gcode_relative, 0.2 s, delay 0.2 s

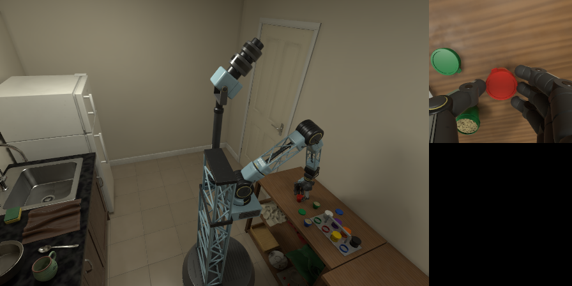R 659 87 62, 0 0 -100, 17 98 0, 50, tips 0 -36 175, 30 31 177, 0 37 178, -30 31 177. Base. Camera -406 -870 1261, 25 81 -53, 96 -25 7

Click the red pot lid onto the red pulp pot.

G91 G1 X0.4 Y0.1 Z-0.6 A0.0 B0.0 C0.0 S33.5
M100 (thumb) 0.0 3.8 -0.9
M100 (index) 0.0 -3.0 -0.5
M100 (middle) 0.0 -5.3 -2.1
M100 (ring) 0.0 -2.7 -0.5
